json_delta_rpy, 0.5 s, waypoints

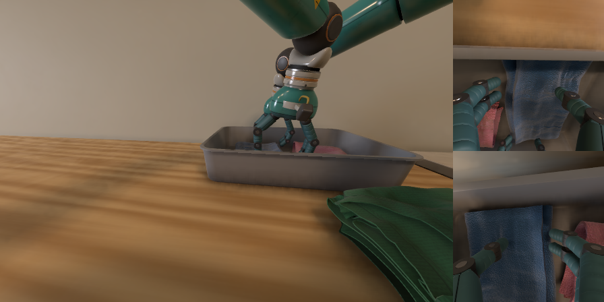R 707 -249 54, 30 1 -95, -30 -95 -10, 60, tips 0 -39 145, 12 39 146, -12 38 146. L 528 -190 65, 22 6 -97, 30 95 13, 81, tips 0 49 146, 12 -49 147, -12 -49 147. Base. Head -9 17. Camera 191 -14 181, 94 -14 -30, -15 -99 0

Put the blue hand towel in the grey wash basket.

{"right": {"thumb": {"thumb_x": 0.0, "thumb_y": -0.3, "thumb_z": 0.0}, "index": {"index_x": 0.0, "index_y": 0.4, "index_z": 0.0}, "middle": {"middle_x": 0.0, "middle_y": 0.3, "middle_z": 0.0}}, "left": {"position": {"x": -3.8, "y": -2.2, "z": 0.0}, "rotation": {"roll": -1.7, "pitch": 0.8, "yaw": 0.0}, "grip": 0.41, "thumb": {"thumb_x": 0.0, "thumb_y": -11.2, "thumb_z": 0.0}, "index": {"index_x": 0.0, "index_y": 22.0, "index_z": 0.0}, "middle": {"middle_x": 0.0, "middle_y": 21.2, "middle_z": 0.0}}, "base": {"forward": 0.0, "left": -0.2, "turn_left": 0.0}, "head": {"pan": 0.1, "tilt": 0.1}}
